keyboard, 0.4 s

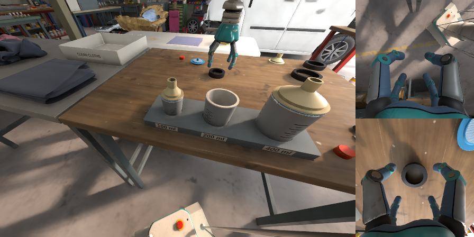R 175 191 511, -1 100 0, 85 1 53, 97, tips 0 -55 123, 55 0 123, 0 55 124, -55 0 123. L -453 32 38, 0 100 0, 93 0 36, 58, tips 0 35 123, 35 0 123, 0 -36 123, -36 0 123. Base. Head -21 46. Camera 249, 0 72 69, 100 0 0

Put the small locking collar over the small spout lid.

R> a2 f30 s1 x23 thumb 0 13 0 index -13 0 0 middle 0 -11 0 ring 12 0 0
